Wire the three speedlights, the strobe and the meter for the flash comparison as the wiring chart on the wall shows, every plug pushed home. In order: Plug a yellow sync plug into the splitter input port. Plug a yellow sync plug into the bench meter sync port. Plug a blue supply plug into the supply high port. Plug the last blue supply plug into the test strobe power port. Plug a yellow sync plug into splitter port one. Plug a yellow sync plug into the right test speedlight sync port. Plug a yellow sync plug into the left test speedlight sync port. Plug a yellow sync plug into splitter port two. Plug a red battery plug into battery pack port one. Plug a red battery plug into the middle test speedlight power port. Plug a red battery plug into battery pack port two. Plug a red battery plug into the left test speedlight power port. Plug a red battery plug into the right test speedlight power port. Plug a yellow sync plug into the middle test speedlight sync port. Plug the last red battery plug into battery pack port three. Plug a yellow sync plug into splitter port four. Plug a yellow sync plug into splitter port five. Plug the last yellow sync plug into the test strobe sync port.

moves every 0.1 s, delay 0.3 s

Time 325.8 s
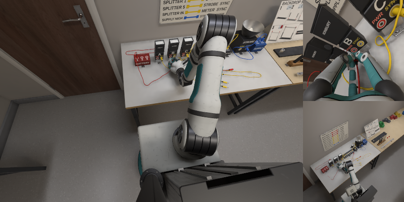C564 R540680429475522594480594473006t500498646i507503647m511512645r488510645l492501646e552568345

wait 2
R500499502
R500499504
R500499505
R500499504
R500499504
R500499504
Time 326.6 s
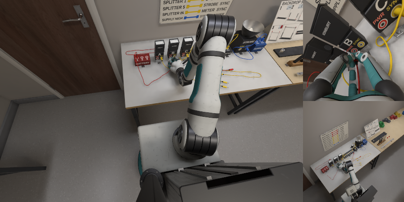C564 R539681430475522594480594473006t500498646i507503647m511512645r488510645l492501646e552568345

R500499504
R500499505
hold
hold
hold
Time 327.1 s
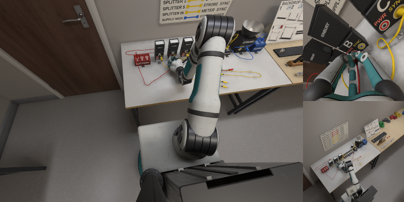C564 R539681432475522594480594473006t500498646i507503647m511512645r488510645l492501646e551569346

R499498505
R499498507
R499498509
R499498511
R498498513
R498499511
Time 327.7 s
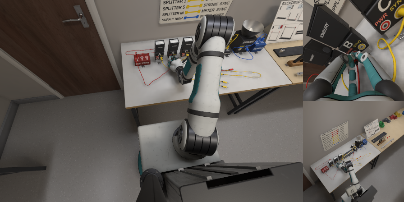C564 R539681433475522594480594473006t500498646i507503647m510512645r488510645l492501646e551569346

hold
R499499510t500530473
R499499505
R500499501r527471466
R500499498
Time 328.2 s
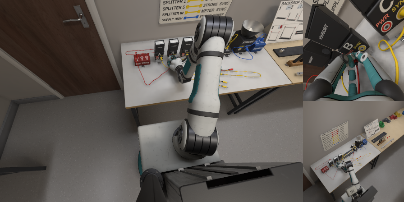C564 R539681435475523594480594472006t500498646i507503646m510512645r488509645l492500646e550569347

R501499497
R501499497
hold
hold
R500499501
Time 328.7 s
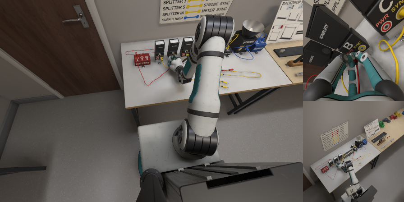C564 R539681433475522594480594473006t500498646i507503647m510512645r488509645l492500646e551569346

R499499503t500530474i459509460m476469467r526471466l541509460
Rt500520483i469506473m481476478r521477477l531506473
R500499502t500499495i492499491m491491493r510492493l509500491
R500499501t500485500i510493500m500503501r501505501l492495500
R501498500t500485500i512493500m501505501r499507501l490495500
R501498498m501506502r499508502l491498501
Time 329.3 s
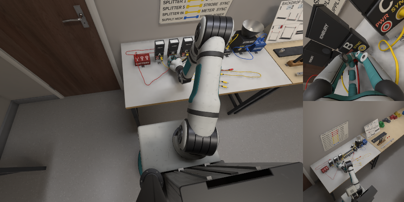C564 R539681434475522594480594473007t500496646i507502646m510512645r488509645l492500646e551569346

R501499496t500495501m500505502r500508502
R501499493i502499501m499504502r502506502
R502499490t500498500i502499500m500504500r502506500l498499500
R503499487t500496500i504498500m502503499r500506499l496498500
R503499485t500499500i502499500m501500499r501503499l499499500
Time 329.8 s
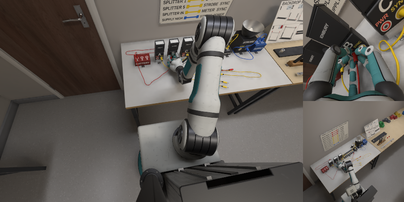C564 R539681433475522594480594473025t500480646i518495646m513516647r486515647l482494646e551569346

R503499484t500497500i504498501m502501500r498501500l496499501
R502499484t500495500i505498500m503503500r496501500l495498500
R501499490
R501499496i503499500
hold
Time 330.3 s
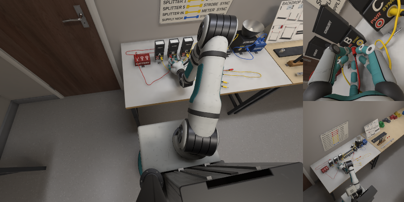C564 R540681426476522594480594473033t500476647i523493647m514520647r487522647l478493647e552568345

hold
R504488495
R507476491499500501500
R511464488496502502500
R511460487491505505500t500502500i499501500m499498500r501499500l501501500
R507465491485509509500t500504500i496501500m498497500r503496500l504502500
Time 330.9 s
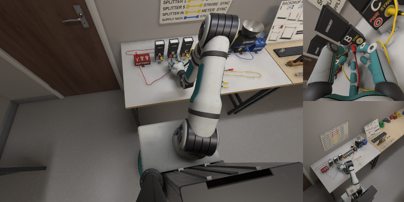C564 R541680424475522594480594473040t500472647i526491646m516522647r483523647l474491646e553566343

R503475495480513513500t500508497i489503495m493491495r507491495l510504496
R500481498479516514500t500501500i499500500m499499500r500499500l500500501
R500484500480518515500t500499500i501500500m500500501r500500501l499500500
R500486500481519515500t500508497i490504495m493491495r507491495l511503495
R500486500481519515500t500500501i501500501m501501501r500501501l500500501
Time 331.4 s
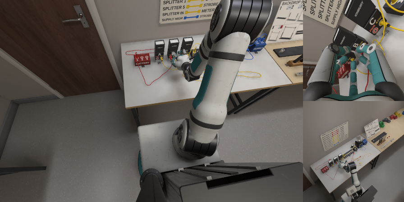C564 R545663419482535592467586461034t500475646i524492646m515520647r485521646l476492646e550544324

R499486500481520514500t500503499i496501499m497495498r503496498l505501499
R500487501482520513500t500495502i506498503m504506503r496505503l494498503
R499490501485516510500i504499502m503504502
R499492501489511507500
R500493500491510505500
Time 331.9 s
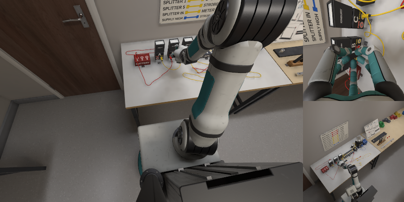C564 R546656419496563577432555452022t500480645i518494644m510515644r489515644l482494644e543535308

R501493500491510504500
R501491501489514505500
R500489502486520508500
R499487502485523510500
R499487502485524510500
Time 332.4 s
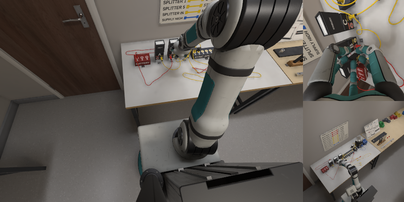C564 R545652419503579561413532462030t500476646i522493646m513519647r487518646l478493646e541534306

R500485501486525510500
R500484501486525509500
R500484501488522508500
R500487501491517506500
R501491500494510504500
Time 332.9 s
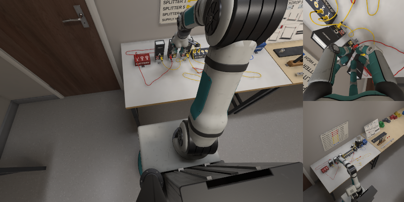C564 R545646419508594533400510498031t500476646i522493646m514519647r487519646l478493646e541536310

R501496499
hold
hold
hold
hold
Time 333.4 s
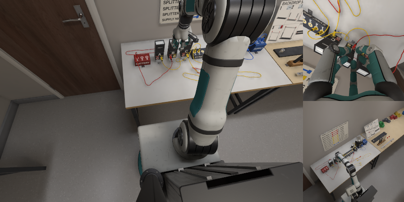C564 R544641419506598517403502523031t500476646i522493646m514519647r487519646l478493646e541538315

hold
R502499499
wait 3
B501499500
B507495500
R501500500 B516488500
B526481500
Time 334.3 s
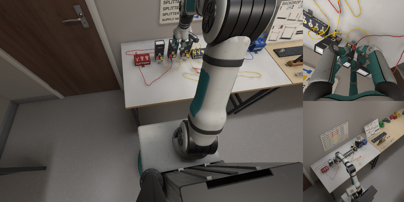C564 R545641420506598517403502523031t500476646i522493646m514519647r487519646l478493646e541538315

B534475500
B541469500
B546465500
B549463500
B550463500
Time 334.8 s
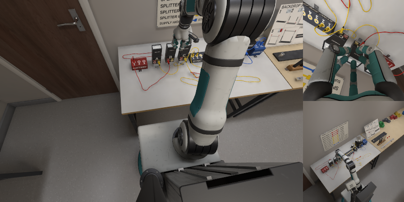C564 R545641420506598518403502523031t500476646i522493646m514519647r487519646l478493646e540539313

B548464501
B545467501
B539471500
B531477500
B522483500
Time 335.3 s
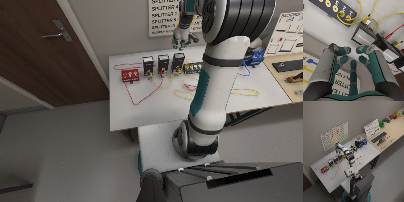C564 R545641420506598517403502523031t500476646i522493646m514519647r487519646l478493646e541539315

B513491500
hold
hold
hold
hold
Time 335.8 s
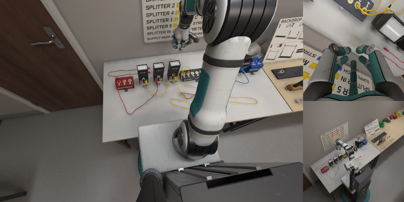C564 R545641419506598517403502523031t500476646i522493646m514519647r487519646l478493646e540538314

hold
hold
hold
R490501499500498500500
R478504498499496500500
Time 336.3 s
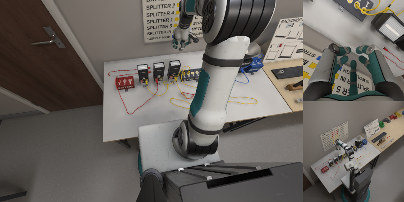C564 R545641420506598517403502523031t500476646i522493646m514519647r487519646l478493646e541539315

R465513498498493500500
R458523499496491500500
R455530499495491500500
R456531498495492500500
R458532498496492500500
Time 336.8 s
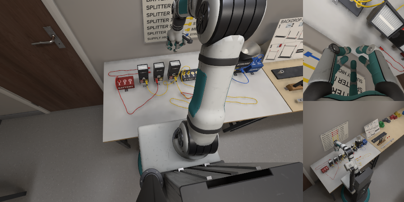C564 R534645419505599516401503515031t500476646i522493646m514519647r487519646l478493646e538539317

R459534498496492499500
R461535499496492499500
R462537498496493500500
R464538498496493500500
R466538498497494499500
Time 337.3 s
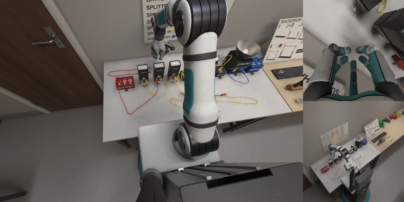C564 R511663419505600507400505500031t500476646i522493646m514519647r487519646l478493646e529548327

R474533499498495500500
R484524499498497500500
R493512499
hold
hold
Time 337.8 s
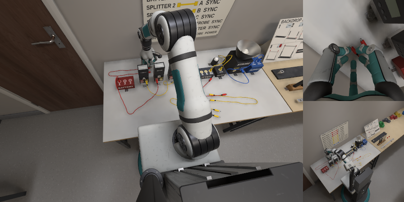C564 R494683418506600501401506488031t500476646i522493646m514519647r487519646l478493646e518561337

hold
hold
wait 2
R503506502
R504513503
R504514502
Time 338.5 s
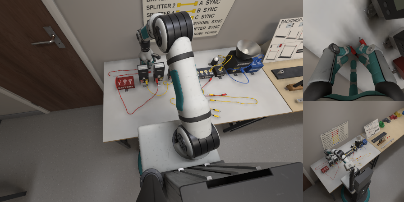C564 R492685418506600500401506488031t500476646i522493646m514519647r487519646l478493646e517563339

R502509501
R502507500
R502505499t500501500i499500500m499499500r500499500l501500500
R503502499t500504500i496501500m498497500r502497500l504501500
R504500499t500501499i498500499m498498499r501499499l502501499
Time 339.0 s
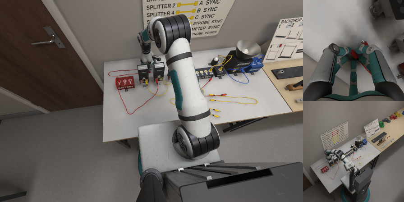C564 R493690419506600500401506488031t500476646i522493646m514519647r487519646l478493646e517567341

R504500500t500501500i498501499m498498499r501498499l502501499
R503499499500499499500t500501500i498501500m499498499r501499500l502501500
R501498499501499492500r501499500l501500500
R498497499502500484500i499500500
R496497499503500479500m499499500
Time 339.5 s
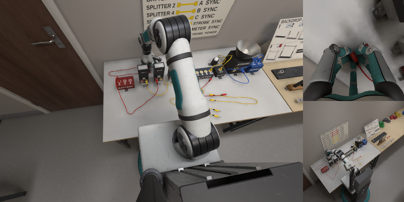C564 R494692419506600500401506488026t500478646i519494645m512517646r488517646l481494646e517567342

R496497499503500477500r501499500l501500500
R496497499504500476500
R496498499504500475500
R496498499504500476500t500501500
R496498499503500478500i499500500m499498499
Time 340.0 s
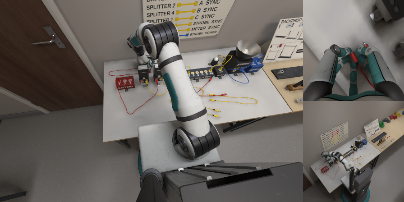C564 R494691419538592504408538488025t500479646i518494646m512516646r488516646l482494646e508572341

R498498499502500486500
Rt500502499r501499499
Rl501501500
Rm499499500
Rt500502499i498501499m498498499r502498499l502501499
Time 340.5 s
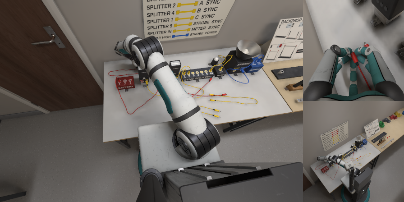C564 R493689419567574509427568491023t500480646i517494646m511515646r488516646l482494646e497586342

Rt500510495i486505492m490488492r509488492l514505492
Rt500520488i473509481m483477480r517477481l527509481
Rt500525481i467511470m479471469r521471470l533511470
R501499499t500522483i470510472m480474472r519474473
Rt500521484i471510473m481476473r519476474l530510472
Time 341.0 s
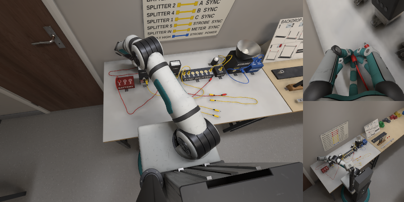C564 R493689419567574509427568491011t500486643i512496643m508510643r492510643l488496643e497586342

Rm481476474r519476475
R501493499
R501486499i471511474
R501482499
R501482499
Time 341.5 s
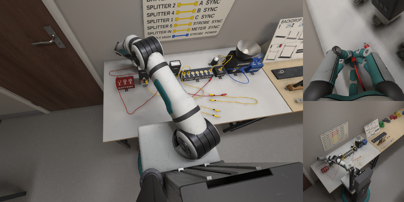C564 R493689419567574509427568491007t500488642i510496642m507508642r493509642l489497642e497586342

R501487500
hold
hold
hold
R496492497495496503500
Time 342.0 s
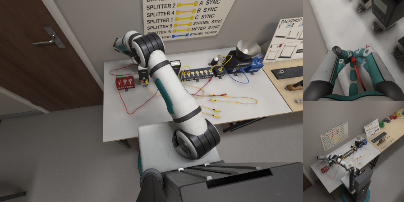C564 R493682419567574509427567491007t500488642i510496642m507508642r493509642l489497642e498581340

R491485494490492507500
R483480493486487511500
R478480492483483514500m480476474l531509472
R474481492482481515500
R474484492483480516500
R474487491485478516500
